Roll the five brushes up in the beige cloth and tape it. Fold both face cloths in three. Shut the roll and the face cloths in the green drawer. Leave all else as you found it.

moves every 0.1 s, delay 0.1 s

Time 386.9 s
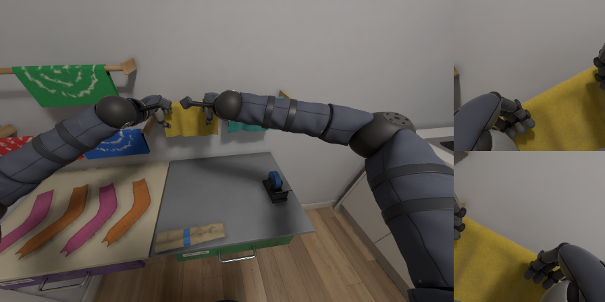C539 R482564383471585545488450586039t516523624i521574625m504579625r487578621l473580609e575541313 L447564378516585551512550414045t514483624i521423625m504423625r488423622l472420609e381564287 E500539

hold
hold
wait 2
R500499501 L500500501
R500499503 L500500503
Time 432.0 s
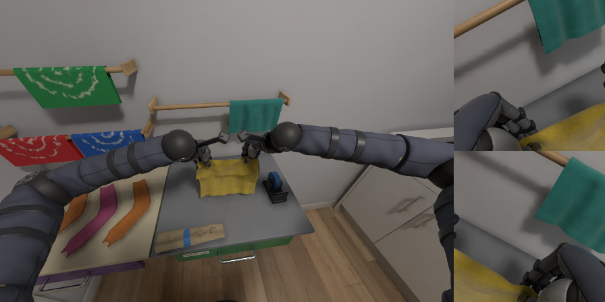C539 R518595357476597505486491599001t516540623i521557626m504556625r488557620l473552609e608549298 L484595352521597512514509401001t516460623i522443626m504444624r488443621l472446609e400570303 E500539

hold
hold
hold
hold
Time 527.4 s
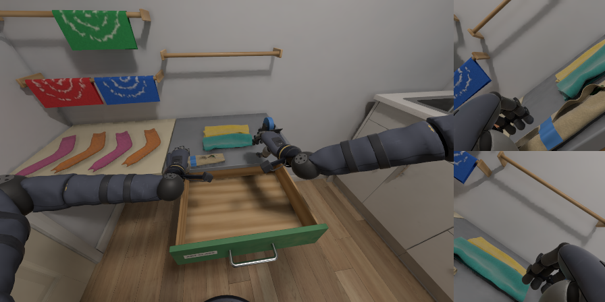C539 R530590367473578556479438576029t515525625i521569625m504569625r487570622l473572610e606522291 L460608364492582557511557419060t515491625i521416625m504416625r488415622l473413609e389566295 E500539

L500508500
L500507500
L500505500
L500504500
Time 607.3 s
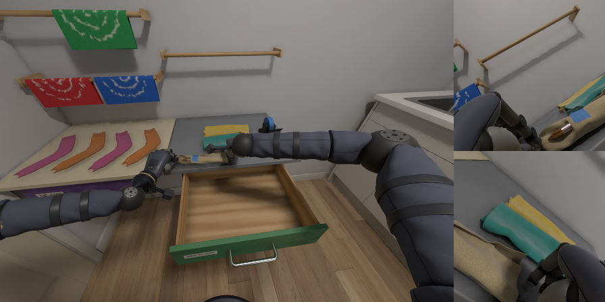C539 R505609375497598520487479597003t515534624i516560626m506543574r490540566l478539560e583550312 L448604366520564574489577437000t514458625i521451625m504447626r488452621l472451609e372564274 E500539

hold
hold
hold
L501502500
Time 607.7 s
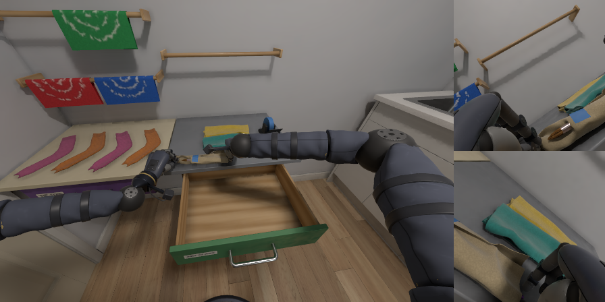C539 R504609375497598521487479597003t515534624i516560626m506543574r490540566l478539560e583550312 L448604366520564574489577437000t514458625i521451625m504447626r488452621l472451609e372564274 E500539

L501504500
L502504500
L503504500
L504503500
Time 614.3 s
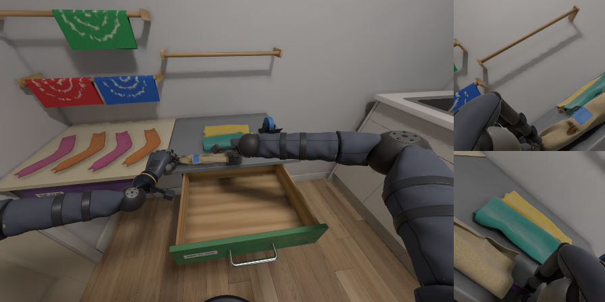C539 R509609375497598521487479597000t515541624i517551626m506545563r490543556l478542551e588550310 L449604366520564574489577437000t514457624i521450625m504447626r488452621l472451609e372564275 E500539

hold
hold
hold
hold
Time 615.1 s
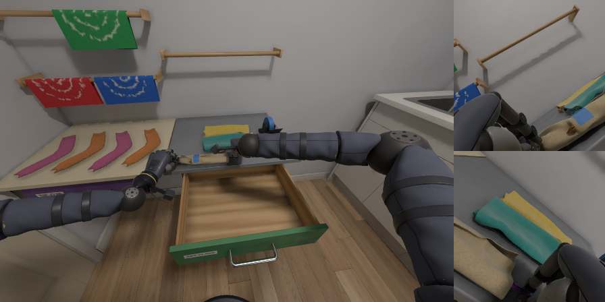C539 R509609375497598521487479597000t515541624i517551626m506545563r490543556l478542551e588550310 L449604366520564574489577437000t514457624i521450625m504447626r488452621l472451609e372564275 E500539

hold
hold
hold
hold
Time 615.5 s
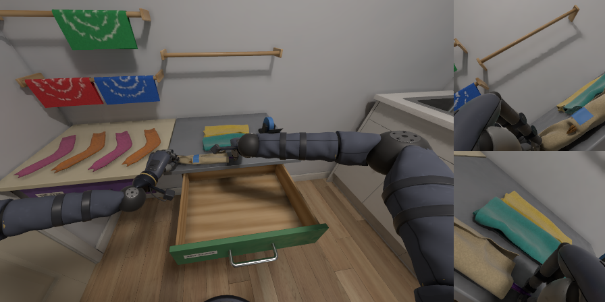C539 R509609375497598521487479597000t515541624i517551626m506545563r490543556l478542551e588550310 L449604366520564574489577437000t514457624i521450625m504447626r488452621l472451609e372564275 E500539

hold
hold
hold
hold
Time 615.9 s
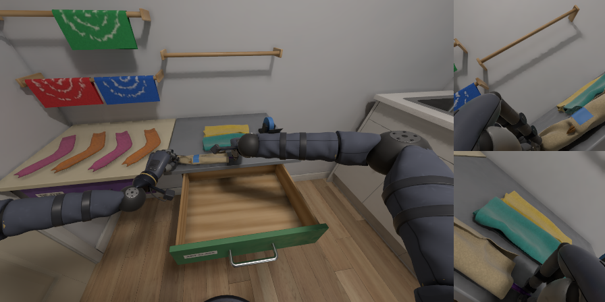C539 R509609375497598521487479597000t515541624i517551626m506545563r490543556l478542551e588550310 L449604366520564574489577437000t514457624i521450625m504447626r488452621l472451609e372564275 E500539

hold
hold
hold
hold
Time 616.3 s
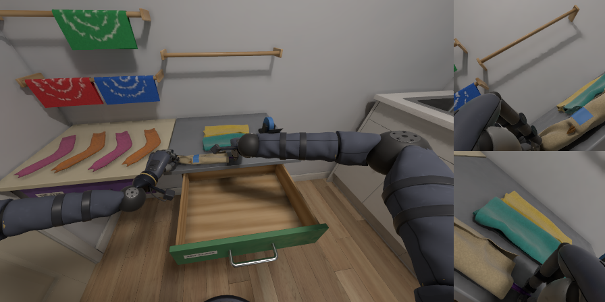C539 R509609375497598521487479597000t515541624i517551626m506545563r490543556l478542551e588550310 L449604366520564574489577437000t514457624i521450625m504447626r488452621l472451609e372564275 E500539

hold
hold
hold
hold
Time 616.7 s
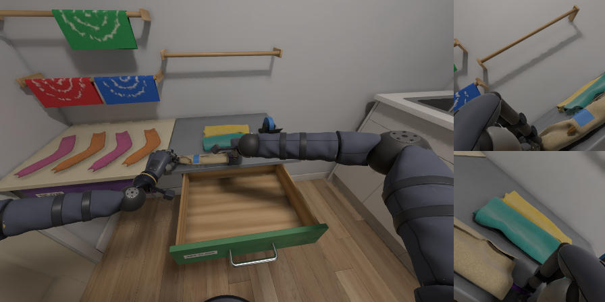C539 R509609375497598521487479597000t515541624i517551626m506545563r490543556l478542551e588550310 L449604366520564574489577437000t514457624i521450625m504447626r488452621l472451609e372564275 E500539

hold
hold
hold
hold
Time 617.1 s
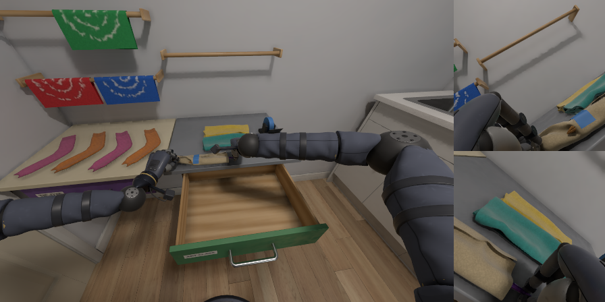C539 R509609375497598521487479597000t515541624i517551626m506545563r490543556l478542551e588550310 L449604366520564574489577437000t514457624i521450625m504447626r488452621l472451609e372564275 E500539

hold
hold
hold
hold
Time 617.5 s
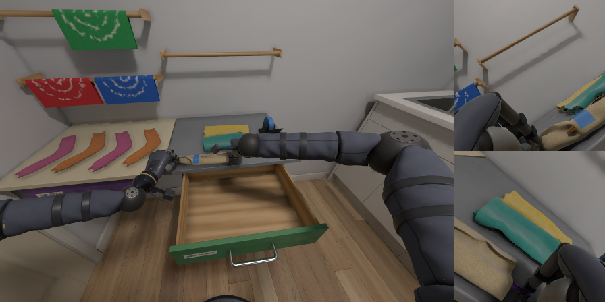C539 R509609375497598521487479597000t515541624i517551626m506545563r490543556l478542551e588550310 L449604366520564574489577437000t514457624i521450625m504447626r488452621l472451609e372564275 E500539

hold
hold
hold
hold
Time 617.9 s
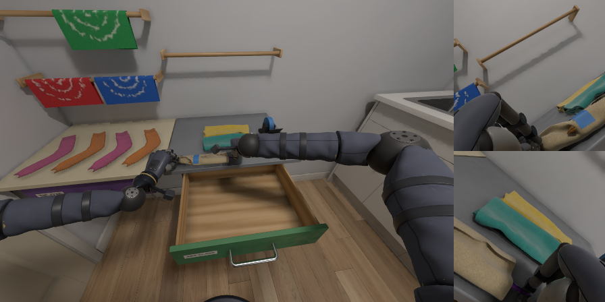C539 R509609375497598521487479597000t515541624i517551626m506545563r490543556l478542551e588550310 L449604366520564574489577437000t514457624i521450625m504447626r488452621l472451609e372564275 E500539

hold
hold
hold
hold
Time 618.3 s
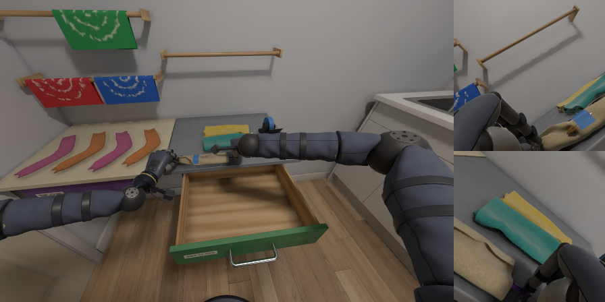C539 R509609375497598521487479597000t515541624i517551626m506545563r490543556l478542551e588550310 L449604366520564574489577437000t514457624i521450625m504447626r488452621l472451609e372564275 E500539

hold
hold
hold
hold
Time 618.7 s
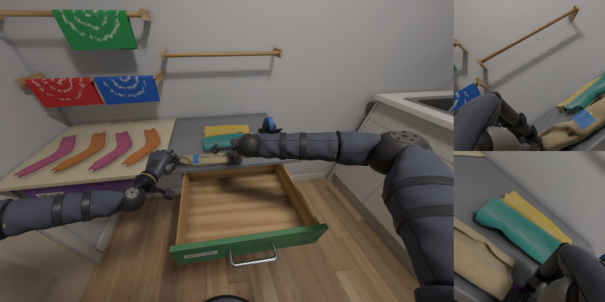C539 R509609375497598521487479597000t515541624i517551626m506545563r490543556l478542551e588550310 L449604366520564574489577437000t514457624i521450625m504447626r488452621l472451609e372564275 E500539

hold
hold
hold
R502499500
R503499501
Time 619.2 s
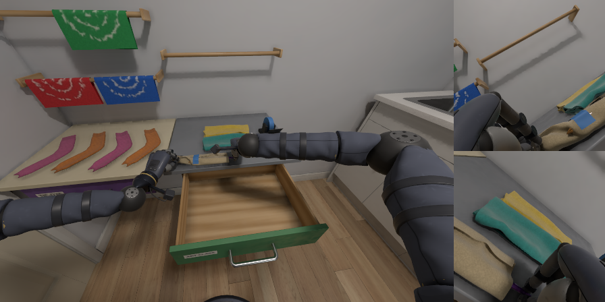C539 R509609375497598521487479597000t515541624i517551626m506545563r490543556l478542551e588550310 L449604366520564574489577437000t514457624i521450625m504447626r488452621l472451609e372564275 E500539

R504500501
R505500501
R505500500
R505500500
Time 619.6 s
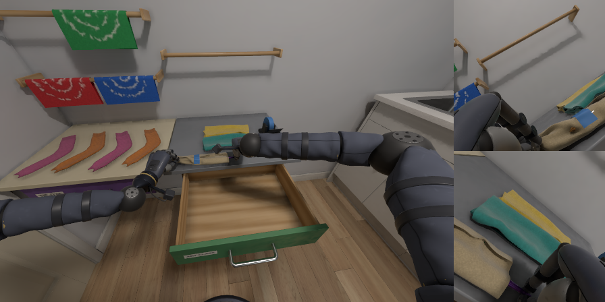C539 R511609375497598521487479597000t515541624i517551626m506545563r490543556l478542551e589550310 L449604365520564574489577437000t514457624i521450625m504447626r488452621l472451609e372564275 E500539

R505500501
R506500501
R506500501
R505500500e504496498
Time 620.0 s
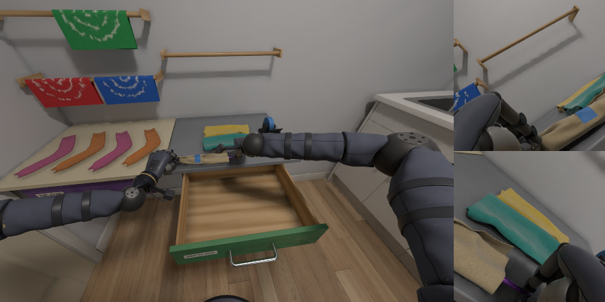C539 R514609376497598521487479597000t515541624i517551626m506545563r490543556l478542551e591550309 L449604366520564574489577437000t514457624i521450625m504447626r488452621l472451609e372564275 E500539

R505500500
R505499501
R505500501
hold
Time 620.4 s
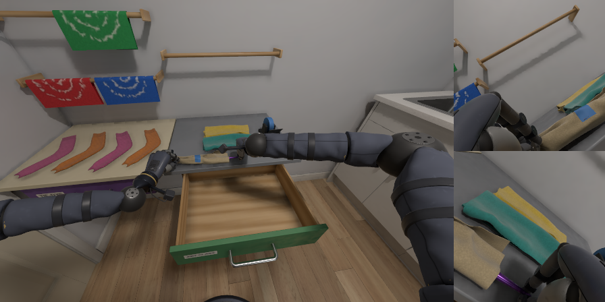C539 R515609376498598521487479597000t515541624i517551626m506545563r490543556l478542551e592549308 L449605366520564574489577437000t514457624i522450625m504447626r488452621l472451609e372564275 E500539

R502500500
hold
hold
hold
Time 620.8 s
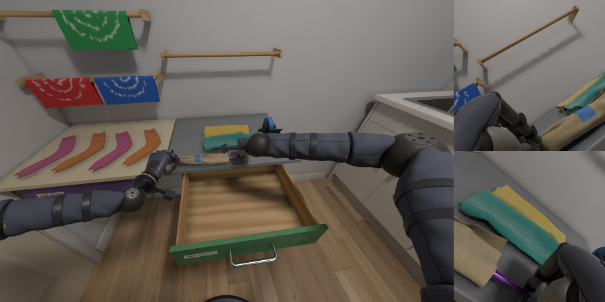C539 R516609376497598521487479597000t515541624i517551626m506545563r490543556l478542551e593549308 L449605366520564574489577437000t514457624i522450625m504447626r488452621l472451609e372564275 E500539

hold
hold
hold
hold
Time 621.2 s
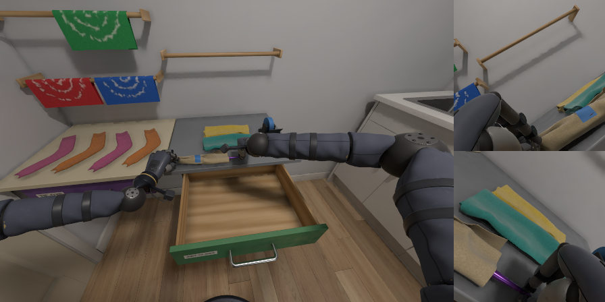C539 R516609376497598521487479597000t515541624i517551626m506545563r490543556l478542551e593549308 L449605366520564574489577437000t514457624i522450625m504447626r488452621l472451609e372564275 E500539

hold
hold
hold
hold
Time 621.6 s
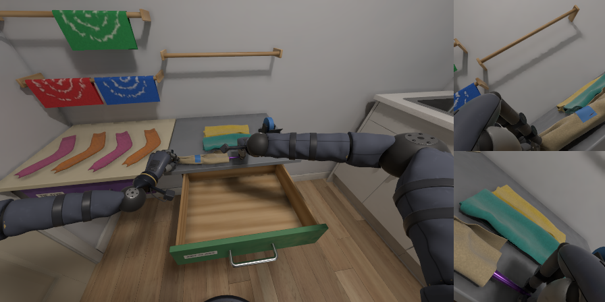C539 R516609376497598521487479597000t515541624i517551626m506545563r490543556l478542551e593549308 L449605366520564574489577437000t514457624i522450625m504447626r488452621l472451609e372564275 E500539

hold
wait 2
R500499499500501500500
R500498498500502499500
R499497497500502498500
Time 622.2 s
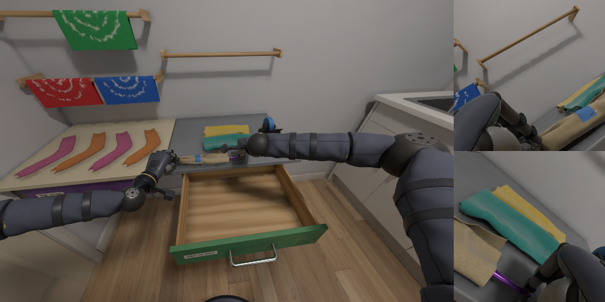C539 R516609376498598521488479597000t515541624i517551626m506545563r490543556l478542551e592549308 L449605366520564574489577437000t514457624i522450625m504447626r488452621l472451609e372564275 E500539

R499497497500503498500
R499498498500502498500
R498498498
R497499499
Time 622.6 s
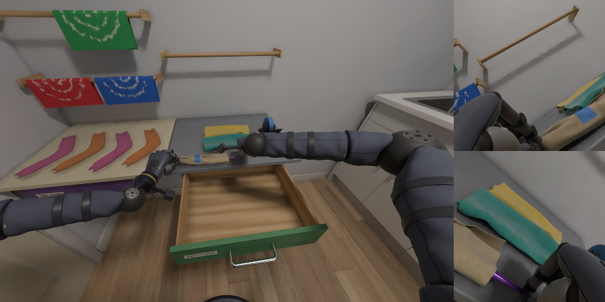C539 R516608375501598521491480597000t515541624i517551626m506545563r490543556l478542551e591548309 L449605366520564574489577437000t514457624i522450625m504447626r488452621l472451609e372564275 E500539

R496500499
R495500499t502512496
R495500499
R496500499
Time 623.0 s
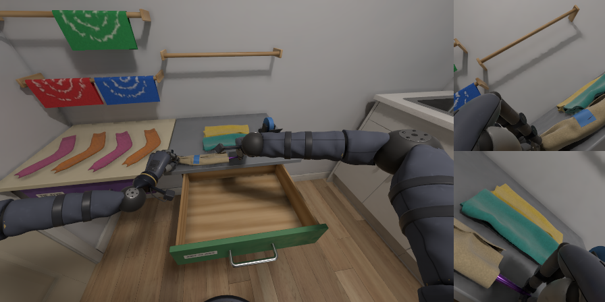C539 R514608374501598521491480597000t515541624i517551626m506545563r490543556l478542551e589548310 L449605366520564574489577437000t514457624i522450625m504447626r488452621l472451609e372564275 E500539

R496500499
R496500500
R496500500
R496500499
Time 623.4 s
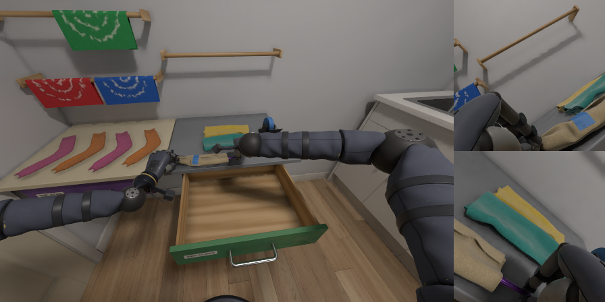C539 R512608374501598521491480597000t515541624i517551626m506545563r490543556l478542551e588549310 L449605366520564574489577437000t514457624i522450625m504447626r488452621l472451609e372564275 E500539

R495500499
R496500499
R497500499
hold
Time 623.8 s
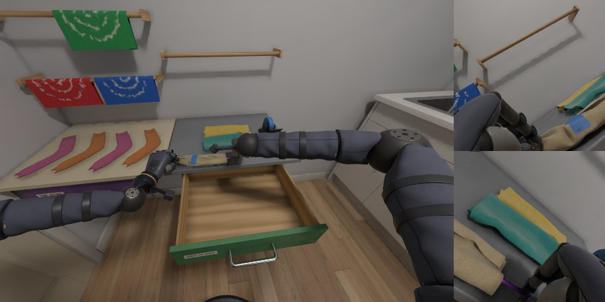C539 R511608374501598521491480597000t515541624i517551626m506545563r490543556l478542551e587549311 L449605366520564574489577437000t514457624i522450625m504447626r488452621l472451609e372564275 E500539

R499500500
hold
hold
hold
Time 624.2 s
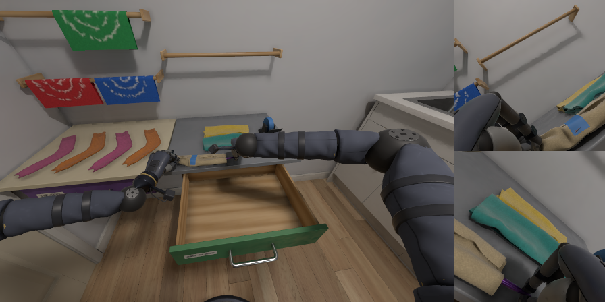C539 R510608374501598521491480597000t515541624i517551626m506545563r490543556l478542551e586549311 L449605366520564574489577437000t514457624i522450625m504447626r488452621l472451609e372564275 E500539

hold
hold
hold
hold
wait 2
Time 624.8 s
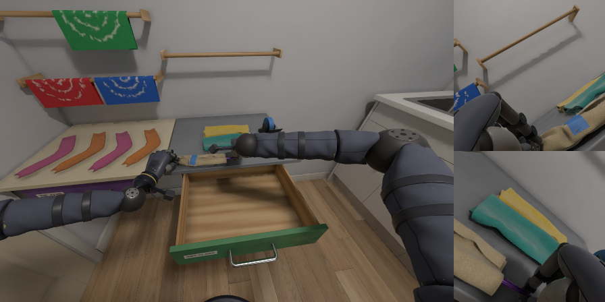C539 R510608374501598521491480597000t515541624i517551626m506545563r490543556l478542551e586549311 L449605366520564574489577437000t514457624i522450625m504447626r488452621l472451609e372564275 E500539

hold
hold
hold
hold
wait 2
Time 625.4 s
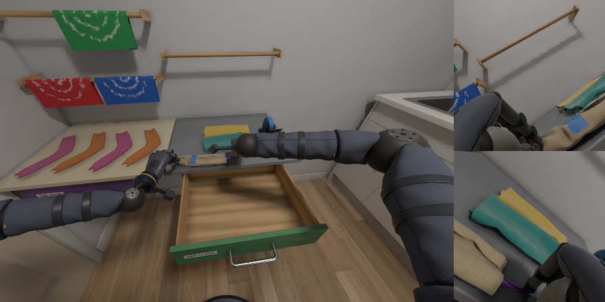C539 R510608374501598521491480597000t515541624i517551626m506545563r490543556l478542551e586549311 L449605366520564574489577437000t514457624i522450625m504447626r488452621l472451609e372564275 E500539

hold
hold
hold
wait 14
Rt503513496
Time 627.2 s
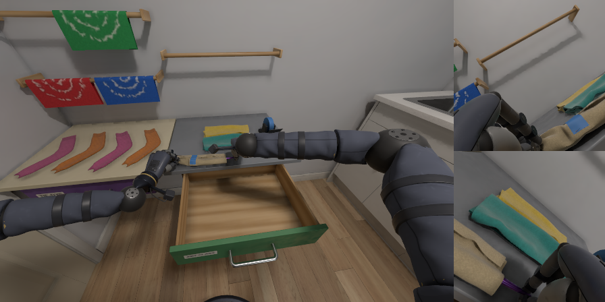C539 R510608374501598521491480597000t515541624i517551626m506545563r490543556l478542551e586549311 L449605366520564574489577437000t514457624i522450625m504447626r488452621l472451609e372564275 E500539

hold
hold
hold
hold
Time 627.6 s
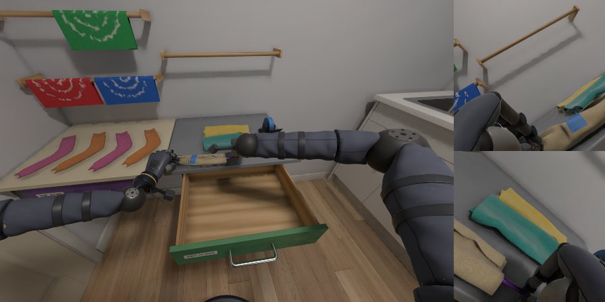C539 R510608374501598521491480597000t515541624i517551626m506545563r490543556l478542551e586549311 L449605366520564574489577437000t514457624i522450625m504447626r488452621l472451609e372564275 E500539

hold
hold
hold
hold
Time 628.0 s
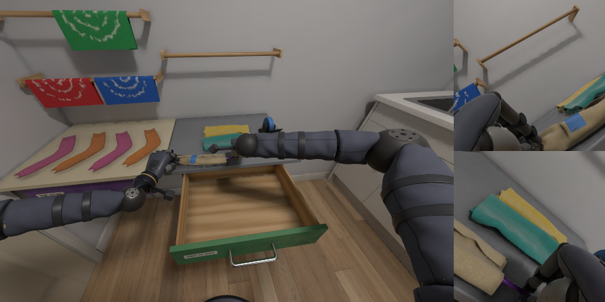C539 R510608374501598521491480597000t515541624i517551626m506545563r490543556l478542551e586549311 L449605366520564574489577437000t514457624i522450625m504447626r488452621l472451609e372564275 E500539

hold
hold
hold
hold
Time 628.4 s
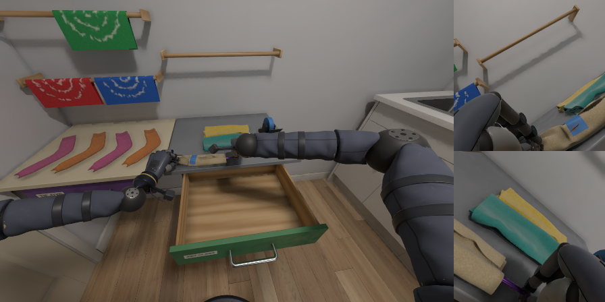C539 R510608374501598521491480597000t515541624i517551626m506545563r490543556l478542551e586549311 L449605366520564574489577437000t514457624i522450625m504447626r488452621l472451609e372564275 E500539

hold
hold
hold
hold
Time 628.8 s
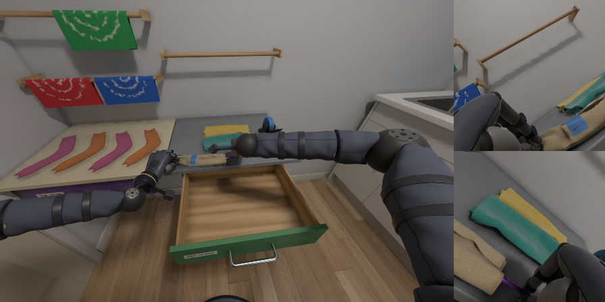C539 R510608374501598521491480597000t515541624i517551626m506545563r490543556l478542551e586549311 L449605366520564574489577437000t514457624i522450625m504447626r488452621l472451609e372564275 E500539

hold
hold
hold
hold
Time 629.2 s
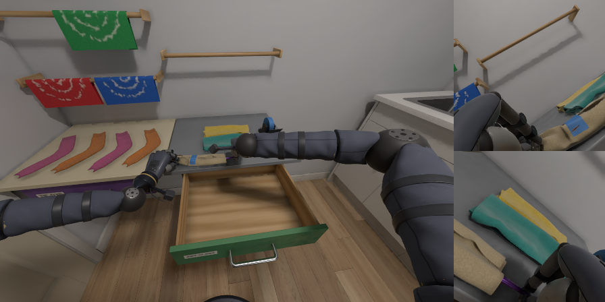C539 R510608374501598521491480597000t515541624i517551626m506545563r490543556l478542551e586549311 L449605366520564574489577437000t514457624i522450625m504447626r488452621l472451609e372564275 E500539

hold
L499500500
L497501500
L496501500
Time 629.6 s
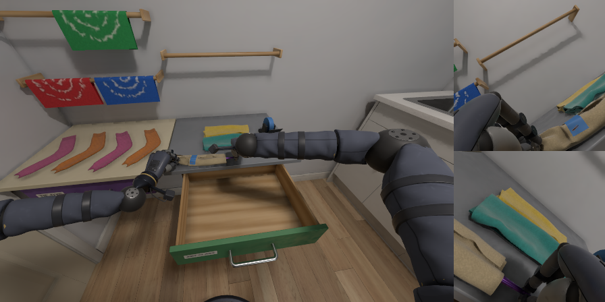C539 R510608374501598521491480597000t515541624i517551626m506545563r490543556l478542551e586549311 L448605366520564574489577437000t514457624i522450625m504447626r488452621l472451609e372564274 E500539

L495501499
L495501499
L495501500
L496501500
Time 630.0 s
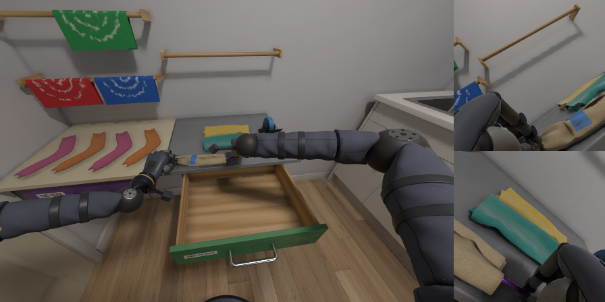C539 R510608374501598521491480597000t515541624i517551626m506545563r490543556l478542551e586549311 L446605365520564574489577437000t514457624i522450625m504447626r488452621l472451609e371564273 E500539

L497501500
hold
hold
hold
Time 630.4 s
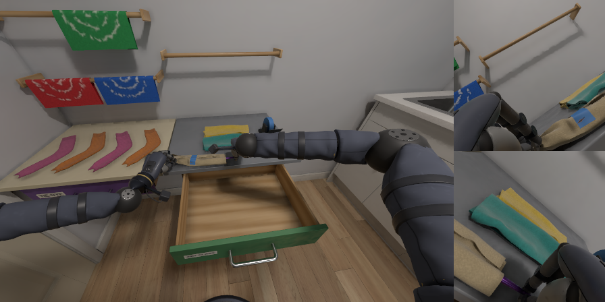C539 R510608374501598521491480597000t515541624i517551626m506545563r490543556l478542551e586549311 L445606365520564574489577437000t514457624i522450625m504447626r488452621l472451609e371564272 E500539

Lt502492497
Lt502499499i500499500m500499499r499494500l499494501
L500499500t501510500i501489501m500491500r499487501l499486501
Lt501516500i500486500m500489499r500484501l499484500
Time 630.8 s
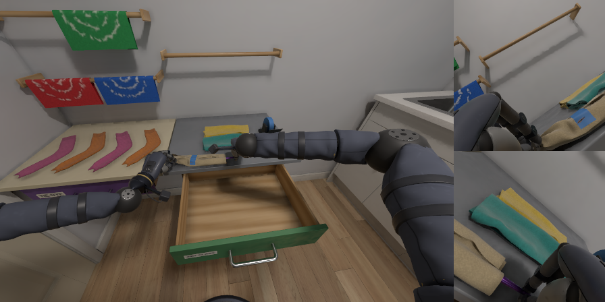C539 R510608374501598521491480597000t515541624i517551626m506545563r490543556l478542551e586549311 L445606365520564574489577437000t514459624i522447626m504444625r487446622l471444610e371564272 E500539

Li499486500m500489500r501491500l501487499
Lr500493499
Ll501496500
hold
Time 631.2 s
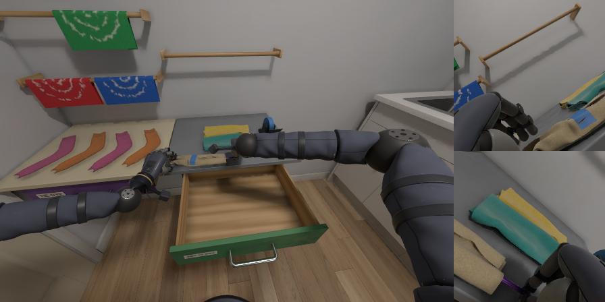C539 R510608374501598521491480597000t515541624i517551626m506545563r490543556l478542551e586549311 L445606366520564574489577437025t515473624i521433626m504433625r487434621l472431609e371564272 E500539

Ll500499500
L500499500
L500499501
L500498501
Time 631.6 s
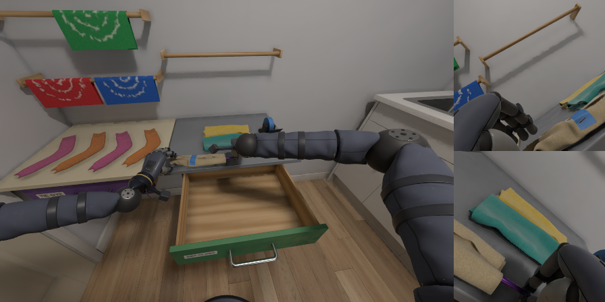C539 R510608374501598521491480597000t515541624i517551626m506545563r490543556l478542551e586549311 L445605366520564574489577437025t515474624i521433626m504433625r487433621l472431609e371564272 E500539

L500498501
L500498501
Rt501513496i502488496 L500498501
L500498501
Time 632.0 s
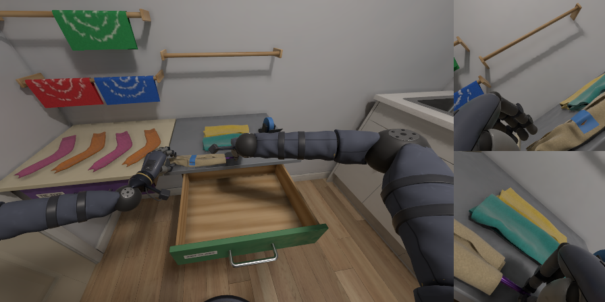C539 R510608374501598521491480597000t515541625i517552626m506545563r490543556l478542551e586549311 L445605366520564574489577437025t515474624i521433626m504433625r487433621l472431609e371564272 E500539

L500498501
hold
hold
hold
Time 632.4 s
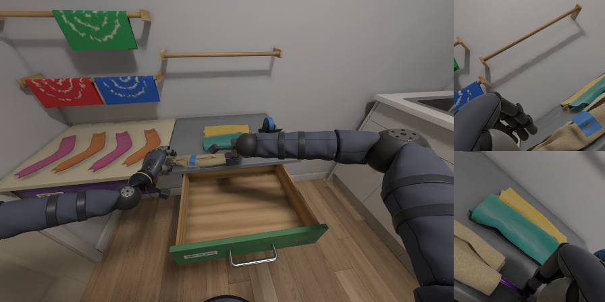C539 R510608374501598521491480597000t515539625i517550625m506545563r490543556l478542551e586549311 L445604366520564574489577437025t515474624i521433626m504433625r487433621l472430609e371564272 E500539

L498499499499500500500
L497498497498500501500
L496497494498500501500
L495497492498500500500
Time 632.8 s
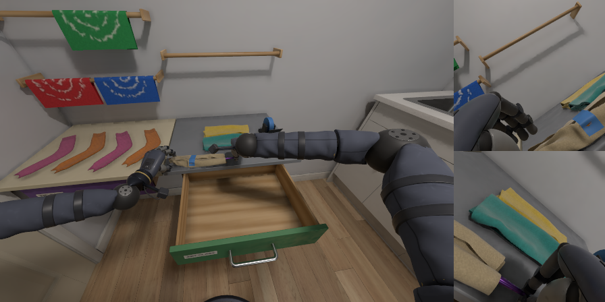C539 R510608374501598521491480597000t515539625i517550625m506545563r490543556l478542551e586549311 L444604365519566573489575435025t515474624i521433626m504433625r487433621l472430609e370563271 E500539

L494496492497500500500
L494495493497500500500
L495495494497501500500
Rt502515494i502490496 L496494494497501500500
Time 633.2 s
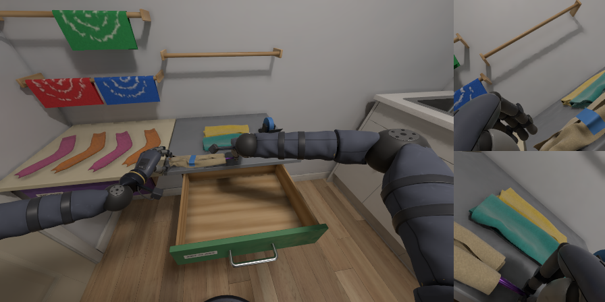C539 R510608374501598521491480597000t515539625i517550625m506545563r490543556l478542551e586549311 L441602362519569570489573432025t515474624i521433626m504433625r487433621l472430609e368561266 E500539

L497491496496502500500
L498487498495504499500
L500485499494505499500
Ri501492497 L500485499495505499500
